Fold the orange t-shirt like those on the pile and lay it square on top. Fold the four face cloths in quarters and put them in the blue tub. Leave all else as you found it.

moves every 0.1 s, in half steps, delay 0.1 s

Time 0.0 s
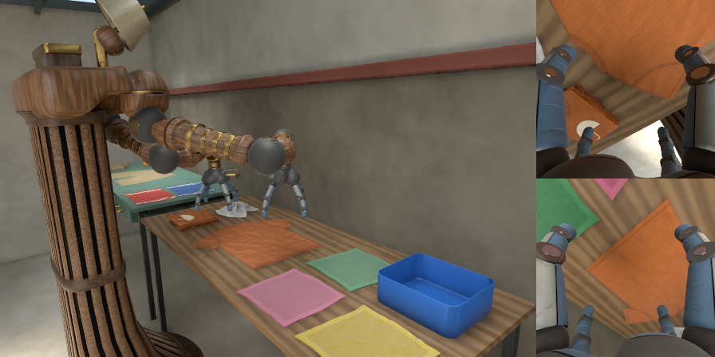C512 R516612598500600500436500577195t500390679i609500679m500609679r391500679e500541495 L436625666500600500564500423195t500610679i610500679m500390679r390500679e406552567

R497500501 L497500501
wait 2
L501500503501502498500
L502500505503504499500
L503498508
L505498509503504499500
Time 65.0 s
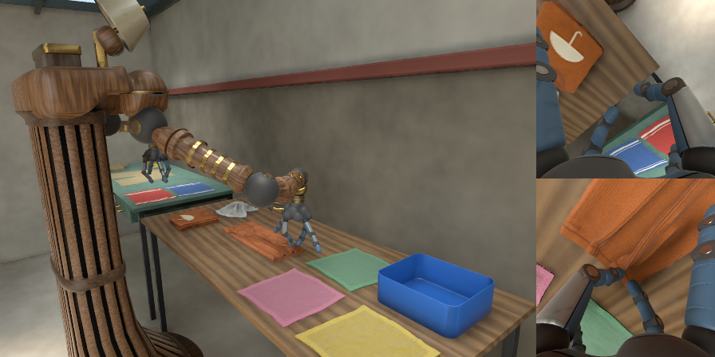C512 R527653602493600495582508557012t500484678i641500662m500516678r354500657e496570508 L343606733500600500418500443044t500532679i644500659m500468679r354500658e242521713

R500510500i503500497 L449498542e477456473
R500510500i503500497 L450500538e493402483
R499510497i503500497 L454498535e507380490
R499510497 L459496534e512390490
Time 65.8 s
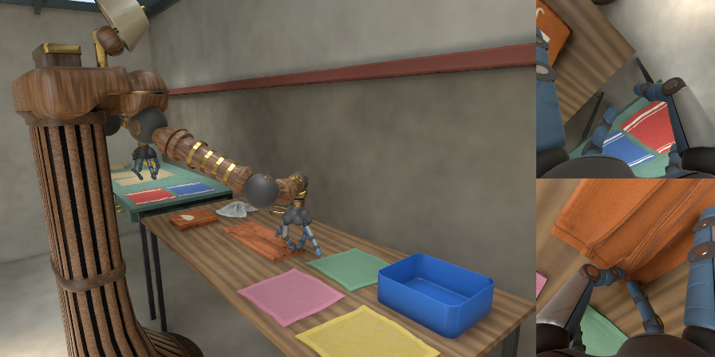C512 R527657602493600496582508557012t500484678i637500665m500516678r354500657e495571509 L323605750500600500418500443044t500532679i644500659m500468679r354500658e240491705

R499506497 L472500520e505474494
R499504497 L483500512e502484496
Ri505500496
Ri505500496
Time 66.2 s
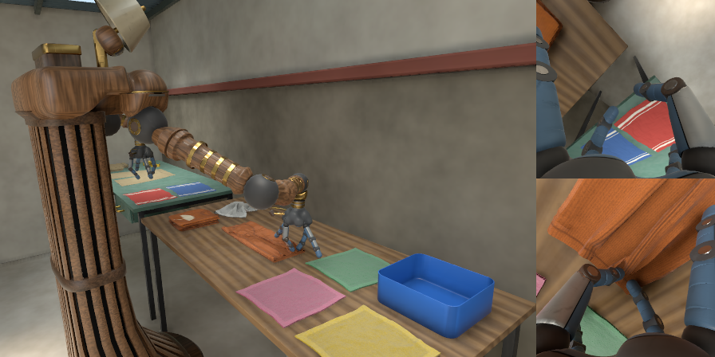C512 R527658602493600496582508557012t500484678i639500663m500516678r354500657e495572509 L317605755500600500418500443044t500532679i644500659m500468679r354500658e241485704

Ri505500496
Ri504500496 L499500497
Ri503500497
hold
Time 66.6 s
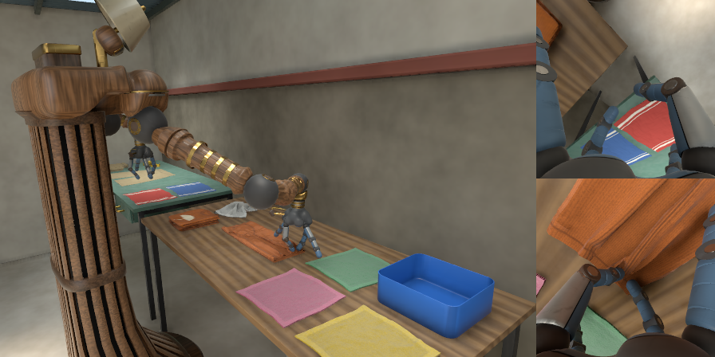C512 R527658602493600496582508557012t500484678i644500660m500516678r354500657e495571509 L317605755500600500418500443044t500532679i644500659m500468679r354500658e241485704

L499500497
Rm500501501
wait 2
R498502499501500498500t500498501m499503501
Rt500497500m499505500
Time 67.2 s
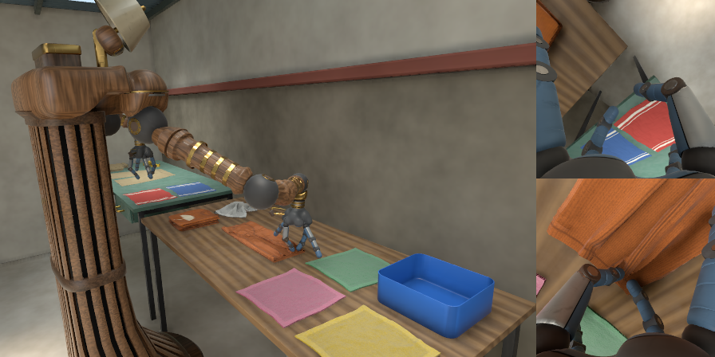C512 R527658602493600496582508557012t500484678i646500658m500516679r354500657e495571509 L317605755500600500418500443044t500532679i644500659m500468679r354500658e241485704

R498502499502500496500t500496500m499507500
Rt500498500m500506501
R499502497502500496500t500495500m500509501
R499502497
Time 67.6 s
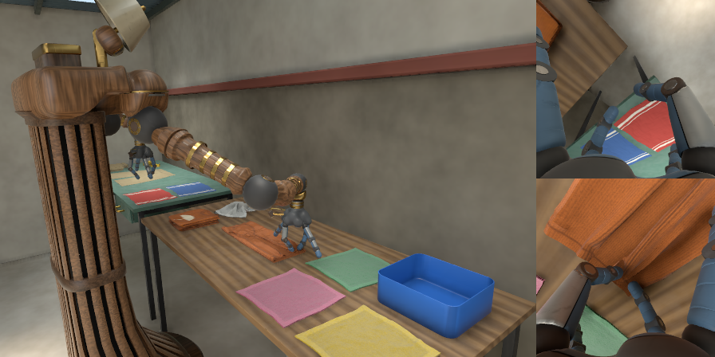C512 R527659602495600497582506557020t500480679i646500658m500520679r354500657e495572509 L317605755500600500418500443044t500532679i644500659m500468679r354500658e241485704

R499502497503500499500t500495500m500510500
R499502497503500499500m500508501
R499502497501500498500t500495501m500509501
R498502499501500498500t500495500m500509501
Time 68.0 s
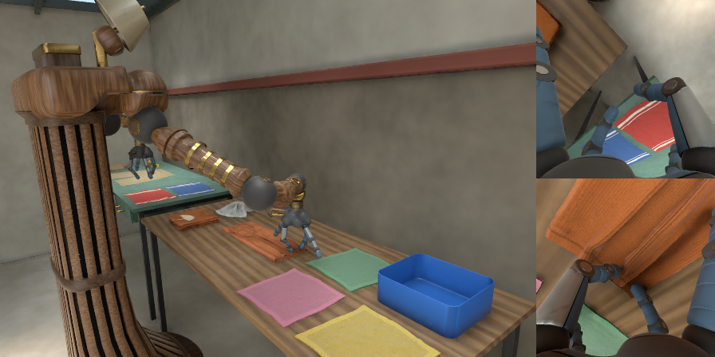C512 R527659602497600498582504557034t500475679i646500658m500528678r354500657e494572507 L317605755500600500418500443044t500532679i644500659m500468679r354500658e241485704

R498502499501500498500t500495500m500509501
R498502499501500498500t500496500m500508501
Rt500496500m500507501
R498502499501500498500t500495500m500508500
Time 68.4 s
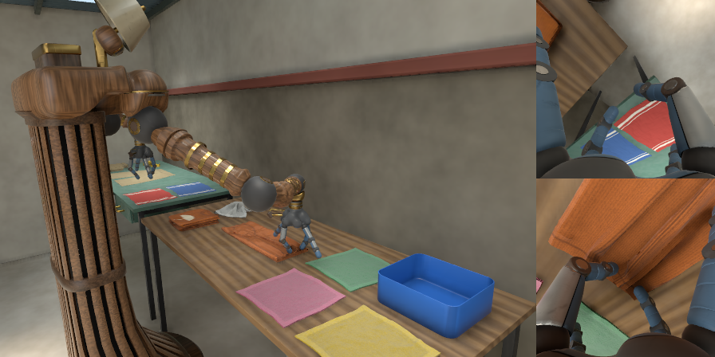C512 R527659602498600498582503557047t500470679i646500658m500536679r354500657e493572507 L317605755500600500418500443044t500532679i644500659m500468679r354500658e241485704

hold
Rt500495500m500507500
Rm500505501
R501502498503500499500t500495500m500506501
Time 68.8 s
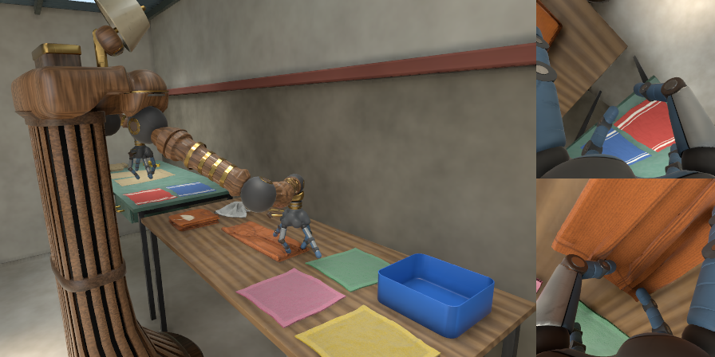C512 R527659602499600499582502557058t500464679i646500658m500542678r354500657e493573506 L317605755500600500418500443044t500532679i644500659m500468679r354500658e241485704

Rm500504501
hold
Rt500504499i499500501m500498499r501500501
R499498497t500510497i495500505m500488496r506500505
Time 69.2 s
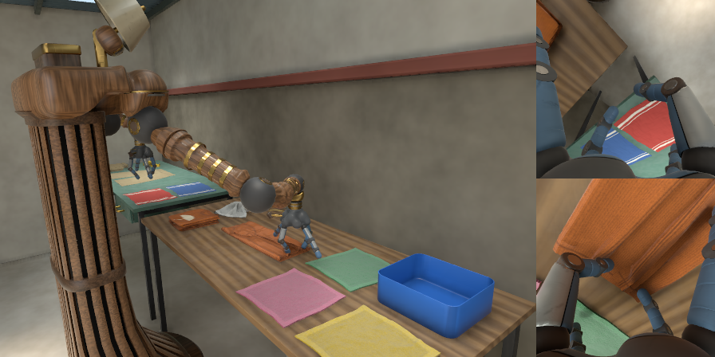C512 R527659602499600500582501557065t500460679i646500658m500544678r354500657e493573506 L317605755500600500418500443044t500532679i644500659m500468679r354500658e241485704

R499488497t500516494i492500506m500479492r507500506
R499476497t500515493i492500506m500477491r508500506
R498468499t500490503i504500496m500506504r496500497
R498466499r494500495
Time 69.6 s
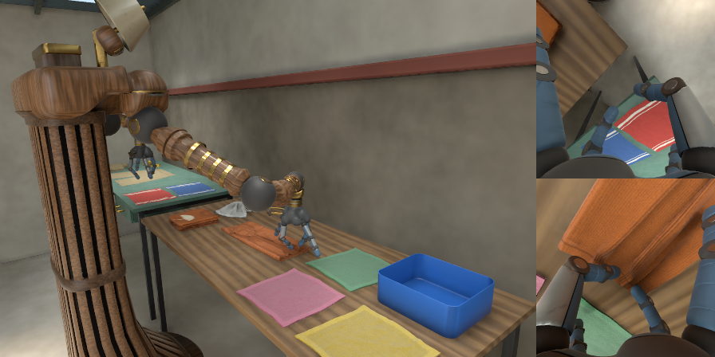C512 R527655602499600500582501557028t500477672i638500664m500524671r361500663e493572505 L317605755500600500418500443044t500532679i644500659m500468679r354500658e241485704

R497470501498494499500
R496474503500486500500
R491476509500482500500r497500497e513478504
R484476514500482500500e514478507
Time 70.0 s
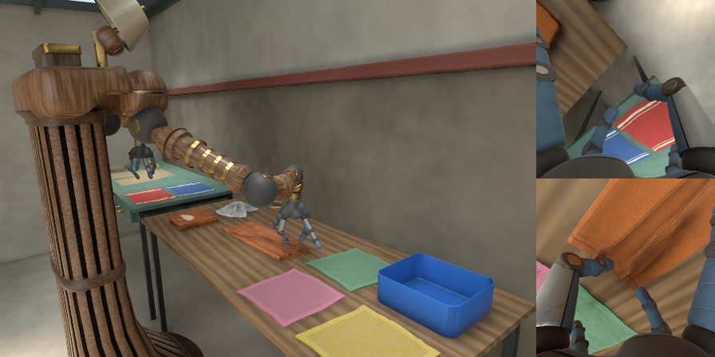C512 R526649603499600500578501562061t500460679i645500658m500540679r357500661e495569505 L317605755500600500418500443044t500532679i644500659m500468679r354500658e241485704

R481478522500482500500
R475480528500482500500
R472484531500482500500
R471488533500484500500
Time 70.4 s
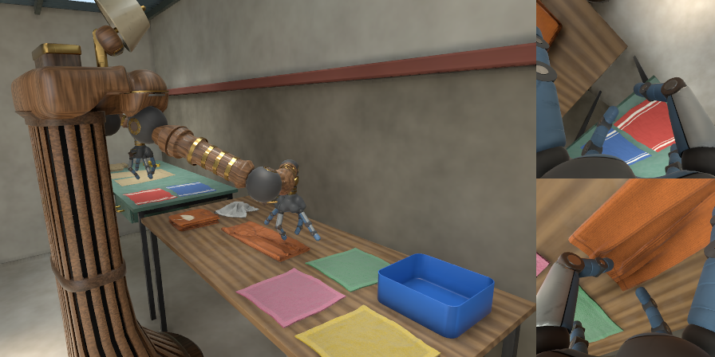C512 R522644608500600499569501572061t500460679i646500657m500540679r356500660e498565507 L317605755500600500418500443044t500532679i644500659m500468679r354500658e241485704

R470492534502486501500
R471494533502486501500e511494523
R473498527500488500500
R479500521500490500500
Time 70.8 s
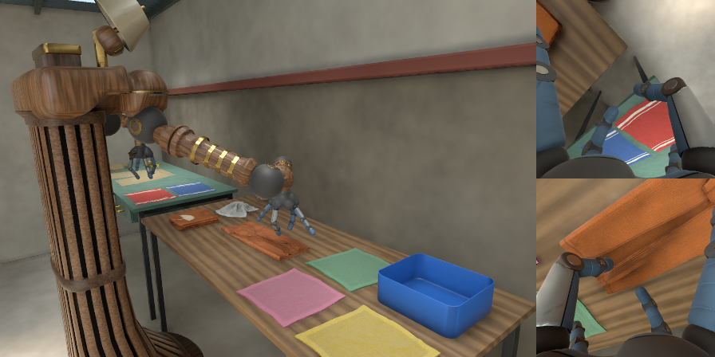C512 R515642616500600500560500580061t500460679i646500657m500540679r356500660e500564512 L317605755500600500418500443044t500532679i644500659m500468679r354500658e241485704

R487500514
hold
hold
hold
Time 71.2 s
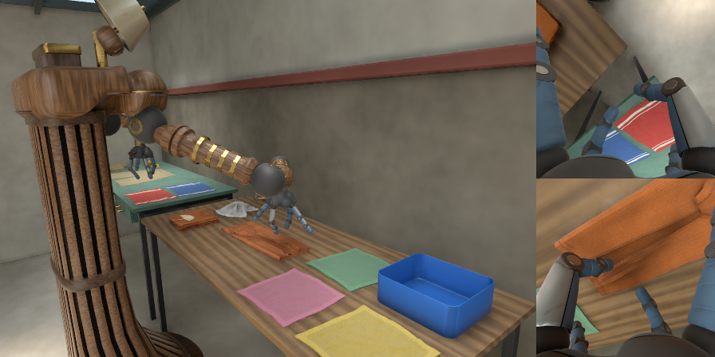C512 R513642618500600500558501582061t500460679i646500657m500540679r356500660e501564515 L317605755500600500418500443044t500532679i644500659m500468679r354500658e241485704

hold
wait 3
R496502500500496500500t500502499m500497499r498500498
R491500505500492500500t500507497i497500503m500490496r501500500
R487498509500488500500t500505500i501500500m500495500r498500498
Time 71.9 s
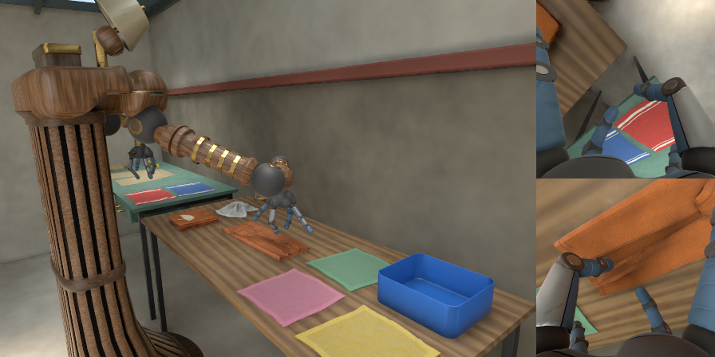C512 R513642618499600500556501583059t500460678i646500657m500539679r357500660e501564515 L317605755500600500418500443044t500532679i644500659m500468679r354500658e241485704

R483498512500486500500
R480500515500484500500t500501502i501500499m500500502
R479500516501484498500t500499500
R478500518501482498500t500506498i497500503m500491497r498500498
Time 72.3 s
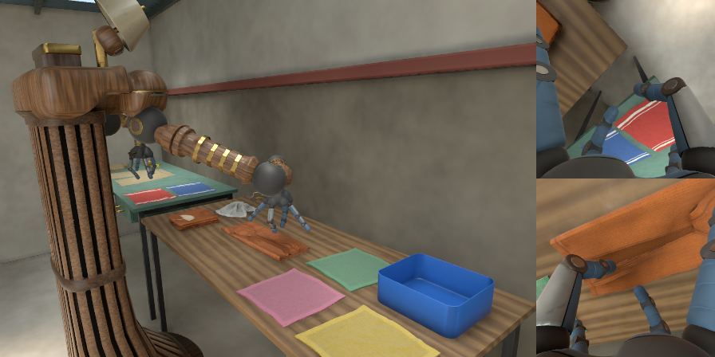C512 R509641622500600499547501588050t500465679i646500658m500535679r358500661e502564518 L317605755500600500418500443044t500532679i644500659m500468679r354500658e241485704

R477498520500480500500t500502500i501500500m500498500r496500496
R475498524499480502500t500505498i499500501m500493497r497500497
R473500524502480501500t500510496i496500503m500486494r500500499e509490527
R471500528502478501500t500501500i501500499m500499500r496500496
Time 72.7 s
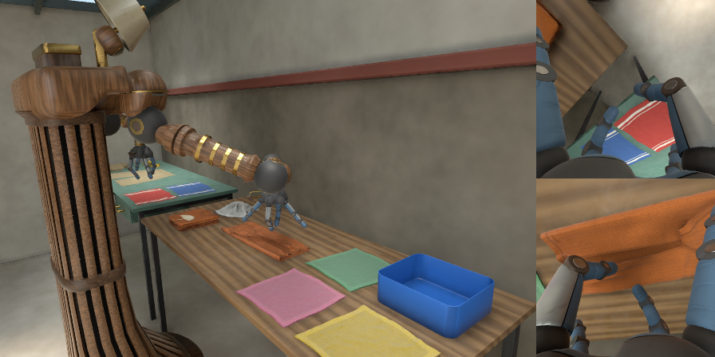C512 R504641627500600499533501594040t500469677i644500659m500529677r359500662e503563523 L317605755500600500418500443044t500532679i644500659m500468679r354500658e241485704

R468500529500476500500t500503500i500500499m500496499r497500498
R467500531500476500500t500493504i505500496m500510505r491500492
R465500534500474500500i505500496
R466500537500474500500i505500496r496500496
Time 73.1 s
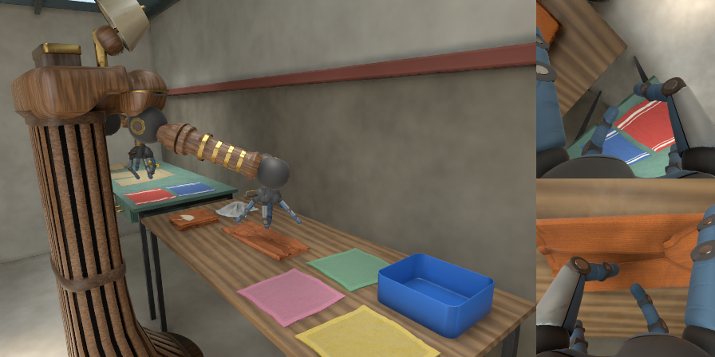C512 R497641634500600500515500599037t500470678i641500662m500527677r356500660e505561529 L317605755500600500418500443044t500532679i644500659m500468679r354500658e241485704

R466500537500474500500i504500496r499500499
R464500538502474501500
R462500542502474501500i502500498m500501500e506492547
R462500542500474500500i504500496e506490552
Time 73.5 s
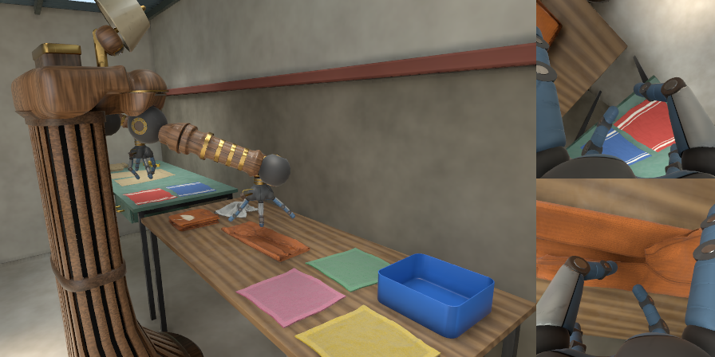C512 R489641642500600500495500600045t500467679i643500661m500532679r354500657e506561539 L317605755500600500418500443044t500532679i644500659m500468679r354500658e241485704

R462500542500474500500e503494553
R461500543502474501500e501496552
R461500543502474501500
R461500543500476500500
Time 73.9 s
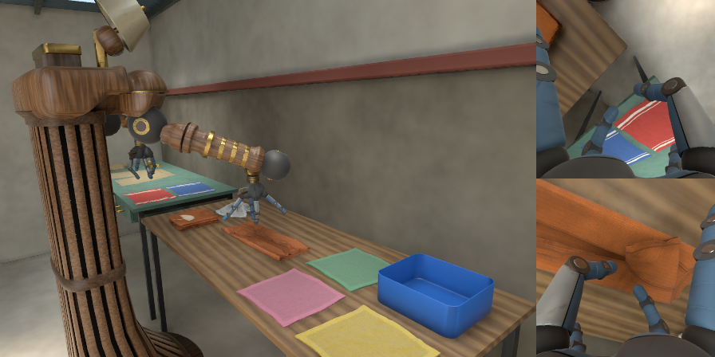C512 R481641652500600500475500597045t500467679i643500660m500532679r354500657e507559551 L317605755500600500418500443044t500532679i644500659m500468679r354500658e241485704

R461502543500476500500
R458506549498478499500
R455510556497482496500e487494582
R452514561495484496500
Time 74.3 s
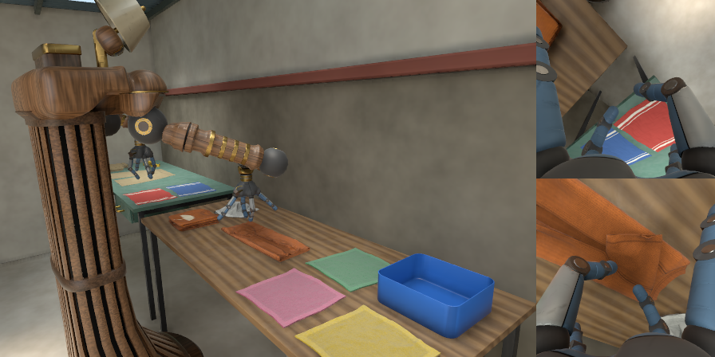C512 R472641663500600498459502591045t500467679i643500660m500532679r354500657e506559564 L317605755500600500418500443044t500532679i644500659m500468679r354500658e241485704

R454518562495484497500
R459522556495484497500
R466524548497484496500 L500500496
R473526533497486496500
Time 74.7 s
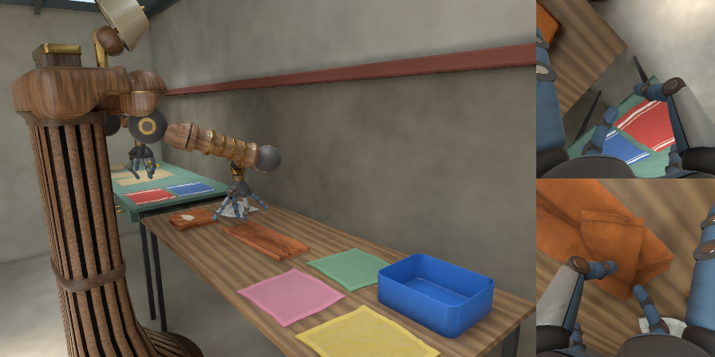C512 R463646676503600493448508585045t500467679i643500660m500532679r354500657e500559583 L317605755500600500418500443044t500532679i644500659m500468679r354500658e241485704

R481526522497488496500e481500540
R490528511499490497500e487502522
R496528503e491510509
R499532497500498500500e494512504
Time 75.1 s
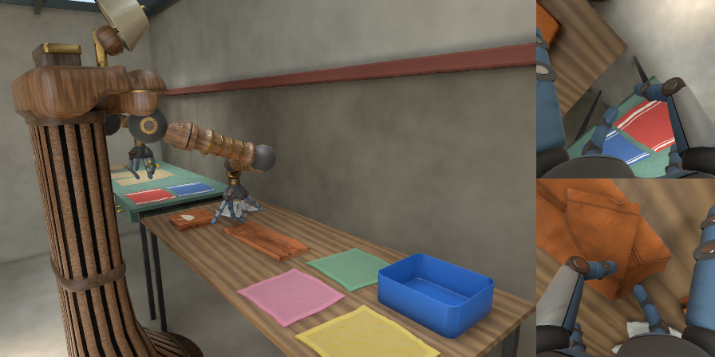C512 R459651680506599491441511580045t500467679i643500660m500532679r354500657e495560593 L317605755500600500418500443044t500532679i644500659m500468679r354500658e241485704

R501530498
R499518497
R499506497
hold
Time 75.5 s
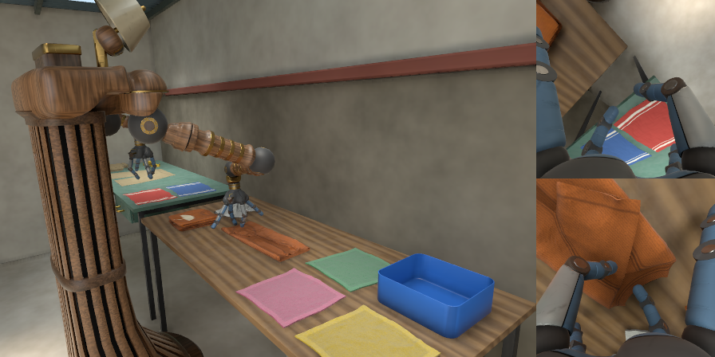C512 R459656680506599491441511580045t500467679i643500660m500532679r354500657e494562593 L317605755500600500418500443044t500532679i644500659m500468679r354500658e241485704

hold
R499504497
R499506497
R499506497
R502508496
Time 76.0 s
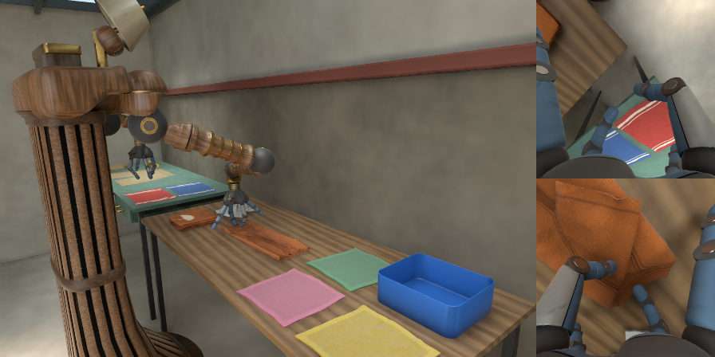C512 R459657680506599491441511580045t500467679i643500660m500532679r354500657e494562593 L317605755500600500418500443044t500532679i644500659m500468679r354500658e241485704

R502510496
R499510497
R499508497
hold
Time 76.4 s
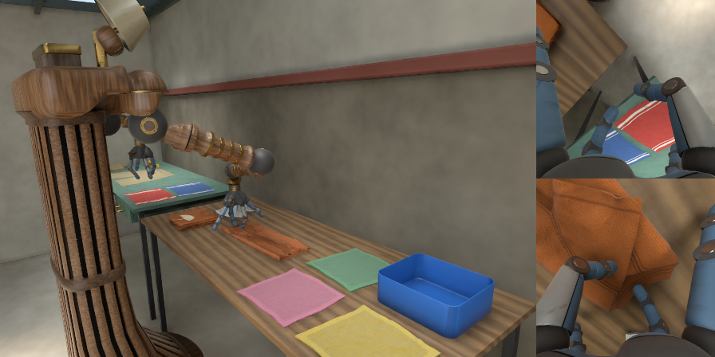C512 R459659680506599491441511580045t500467679i643500660m500532679r354500657e494563593 L317605755500600500418500443044t500532679i644500659m500468679r354500658e241485704

R500504496
Rt500500499
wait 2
R502502496t500502500i503500497m500499501
R503502495498500499500t500506498i501500499m500491497r503500502
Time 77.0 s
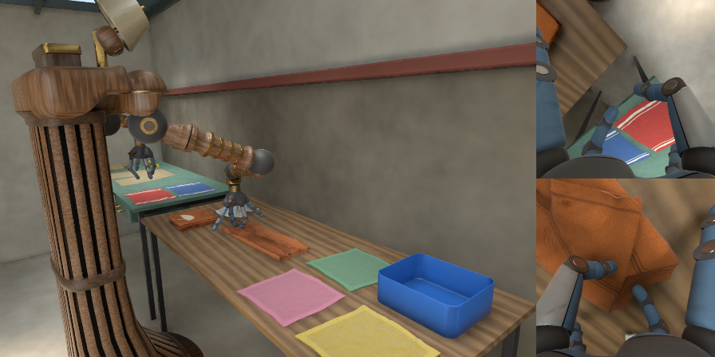C512 R459659680506599492441510580044t500467678i643500660m500532678r354500657e494564593 L317605755500600500418500443044t500532679i644500659m500468679r354500658e241485704

R504504493t500513494i498500502m500481491r507500506
R504504493498500499500t500519490i495500504m500472484r508500506
R503500495498500499500i492500506m500478487r508500506
R501498494497500496500t500507498i491500507m500491496r508500506
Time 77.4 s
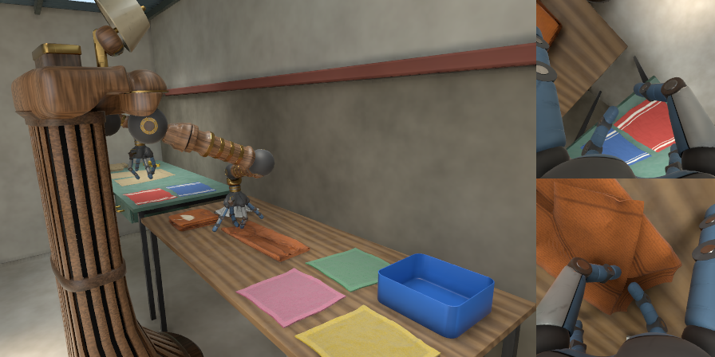C512 R460660679506599491441511580016t500480673i640500663m500515671r359500662e494564593 L317605755500600500418500443044t500532679i644500659m500468679r354500658e241485704

R501500494t500486509i509500493m500520513r492500494
R503502495498500499500t500489509m500517514
R503500495496500498500t500495506m500513510
R503500495t500508499i503500497m500494499r499500499
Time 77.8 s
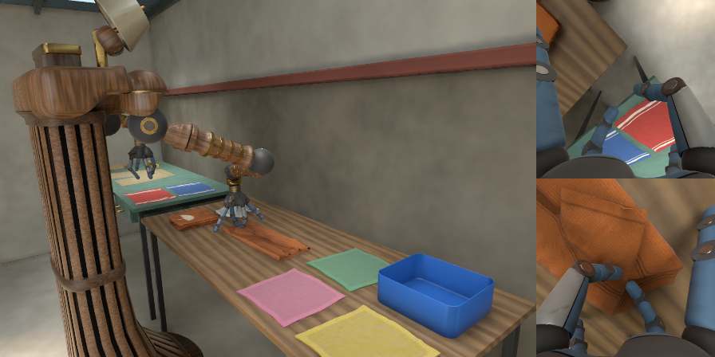C512 R461659679508599489441514580022t500477677i641500662m500518675r357500660e494563593 L317605755500600500418500443044t500532679i644500659m500468679r354500658e241485704

R503502495497500496500t500518493i497500502m500479490r504500504
R504502493495500496500t500518492i492500506m500478488r509500507
Ri492500506m500483491
R503500495496500498500t500510494i495500504m500485491r510500507
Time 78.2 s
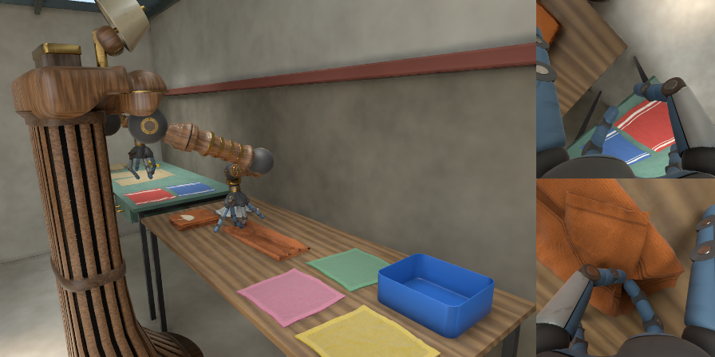C512 R461659678510598486442518579000t500489674i637500665m500509673r359500662e493563595 L317605755500600500418500443044t500532679i644500659m500468679r354500658e241485704

Rt500511493i498500501m500483488r505500503
R503502495m500482488
R504502493t500512493i499500500r498500499
Ri495500503
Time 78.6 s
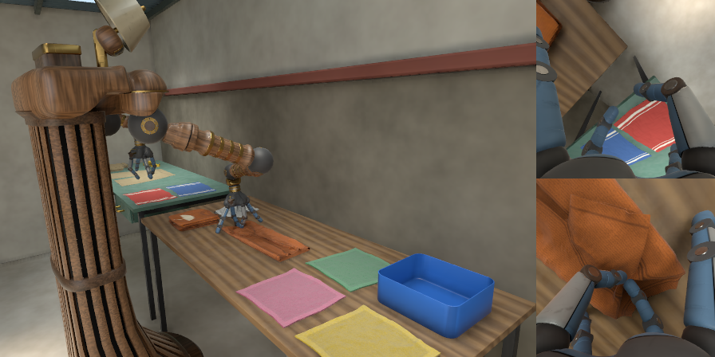C512 R462659677511598484442519579000t500490675i630500670m500509674r375500673e493562595 L317605755500600500418500443044t500532679i644500659m500468679r354500658e241485704

Ri493500504
Ri493500504m500481487
hold
Ri496500502
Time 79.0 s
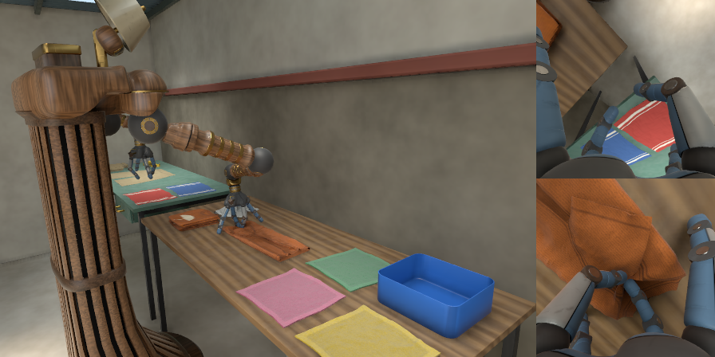C512 R462659677511598484442519579000t500490675i624500674m500509674r371500671e493562595 L317605755500600500418500443044t500532679i644500659m500468679r354500658e241485704

Ri496500502
hold
Ri497500501
hold
Ri498500501
Ri498500501
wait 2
R500492496
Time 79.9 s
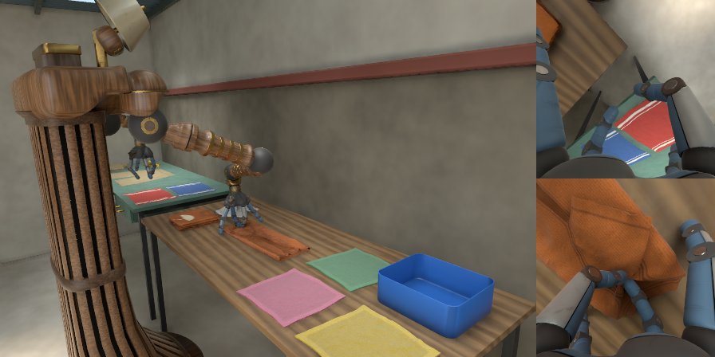C512 R462659677511598484442519579000t500490675i616500677m500509674r371500671e493562595 L317605755500600500418500443044t500532679i644500659m500468679r354500658e241485704

R500482496
R502474496
R503470495
R504466493e511478496
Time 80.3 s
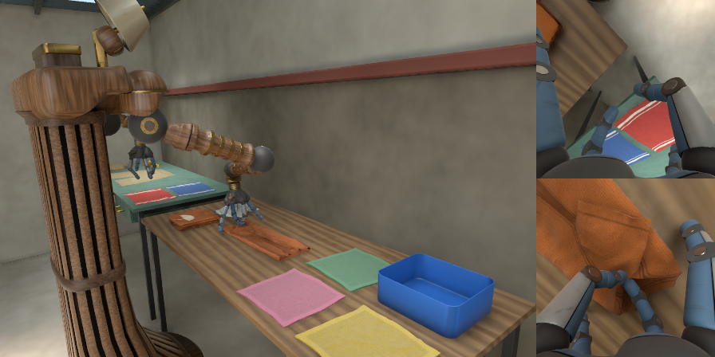C512 R462655676511598484442519579000t500490675i616500677m500509674r371500671e494561594 L317605755500600500418500443044t500532679i644500659m500468679r354500658e241485704

R504464493e512478495
R504462491e512478493
R506462487
R509464486
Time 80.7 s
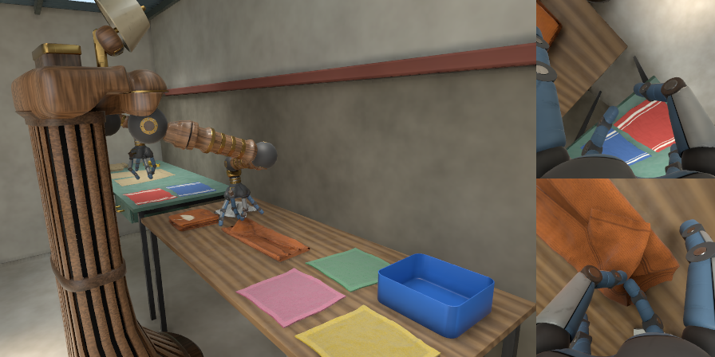C512 R463647675511598485442519579000t500490675i616500677m500509674r371500671e497557593 L317605755500600500418500443044t500532679i644500659m500468679r354500658e241485704

R510466485
R510468485
R510472485
R510478485
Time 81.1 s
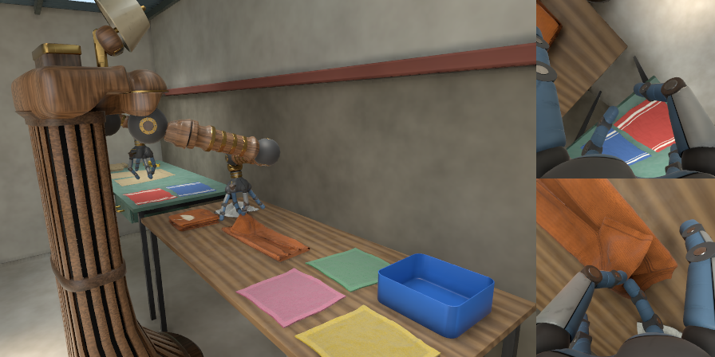C512 R466639672511598485442519579000t500490675i616500677m500509674r371500671e499553590 L317605755500600500418500443044t500532679i644500659m500468679r354500658e241485704

R509484486
R504492493
hold
R499500497
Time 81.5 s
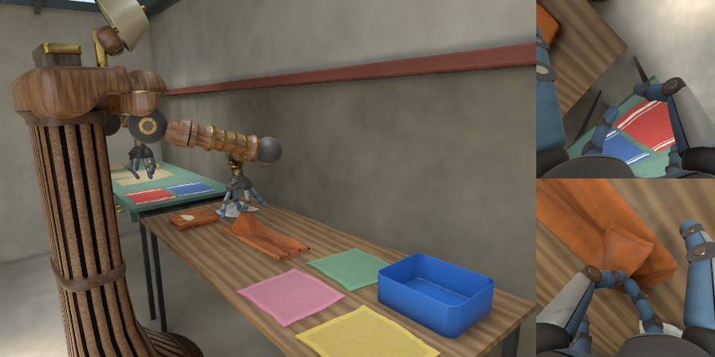C512 R467637670511598484442519579000t500490675i616500677m500509674r371500671e501551587 L317605755500600500418500443044t500532679i644500659m500468679r354500658e241485704

hold
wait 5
R499506502
R497512505
R496516509e494502513
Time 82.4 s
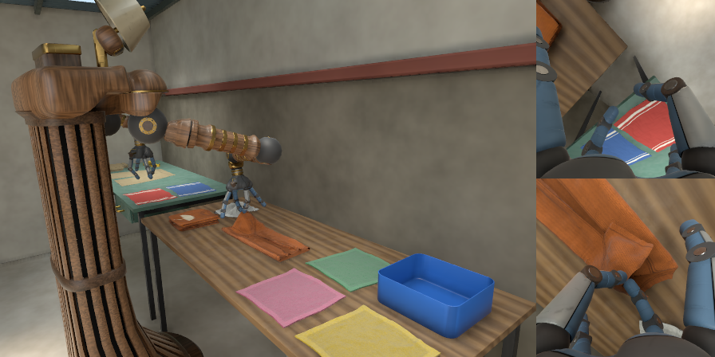C512 R467637670511598484442519579000t500490675i616500677m500509674r371500671e501551588 L317605755500600500418500443044t500532679i644500659m500468679r354500658e241485704

R495518511e493502514
R497522512
R495526511
R494528508
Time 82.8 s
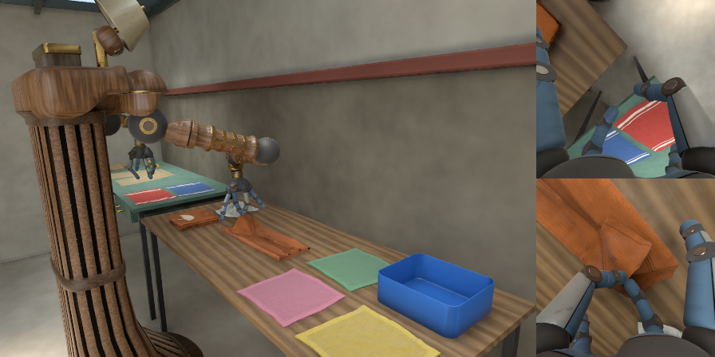C512 R466641673511598484442519579000t500490675i616500677m500509674r371500671e499553591 L317605755500600500418500443044t500532679i644500659m500468679r354500658e241485704

R494530508
R495530506
R494530504
R494530504
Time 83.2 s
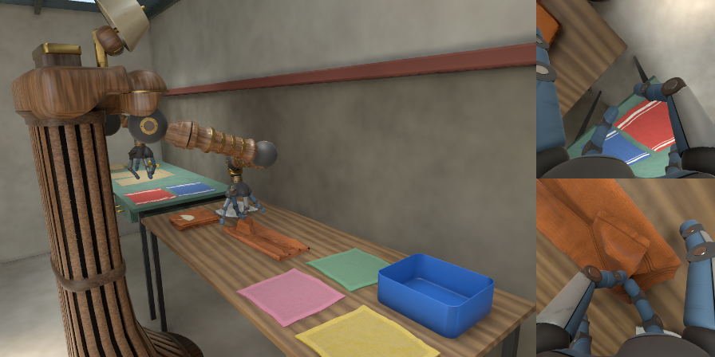C512 R465647676511598484442520579000t500490675i616500677m500509674r371500671e497556593 L317605755500600500418500443044t500532679i644500659m500468679r354500658e241485704

R494528504
R495526502
R495524497e496506505
R495520496
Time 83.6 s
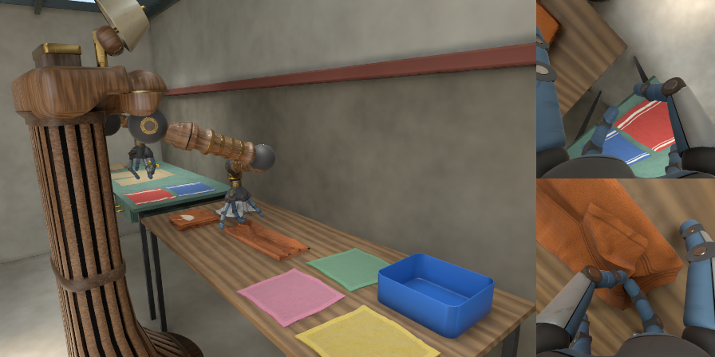C512 R463653677511598484442519579000t500490675i616500677m500509674r371500671e494560595 L317605755500600500418500443044t500532679i644500659m500468679r354500658e241485704

R496516498
hold
hold
R499500497
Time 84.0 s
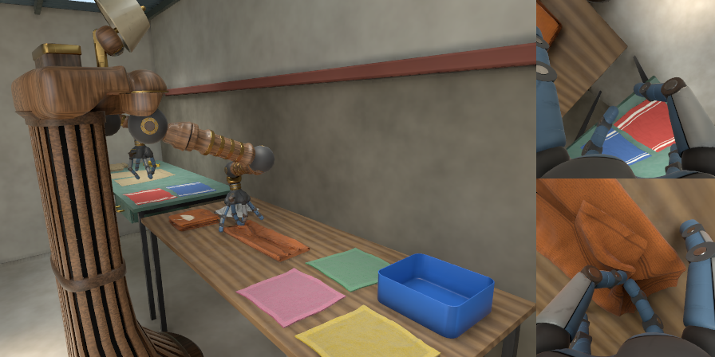C512 R463657677511598484442519579000t500490675i616500677m500509674r371500671e494561595 L317605755500600500418500443044t500532679i644500659m500468679r354500658e241485703

hold
Rt500510493i499500500m500483489 L502500496t500498500i502500498m500502500
Rt500508495m500486492 L511500487t500496498i501500499m500506497r501500501
Rt500507496m500488493 L520502477t500498500i502500498m500502500r499500500
R501498498t500503498i508500496m500493496r496500497 L527502468t500498499m500503499r500500501
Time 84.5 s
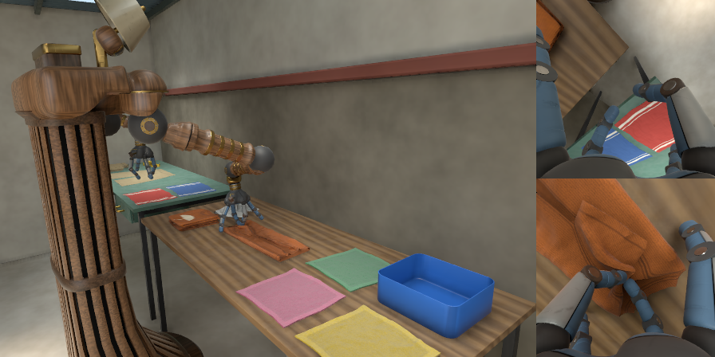C512 R463657677511598484442519579000t500490675i615500677m500509674r371500671e494561595 L318605753500600500418500443039t500530678i643500660m500471678r354500658e241485704

Rt500496501i517500491m500503501r490500493 L531502464t500492497i500500499m500511496r504500504e512494512
R499498497t500490503i527500483m500512504 L534502459t500497501i503500497m500502501r501500500e514494513
Rt500491504i522500485m500512505r484500487 L537504456t500495498i502500498m500507497r502500501e514498516
R499498497t500489503i515500489m500513504 L541504453t500503502i505500495m500496503r498500498e517500520
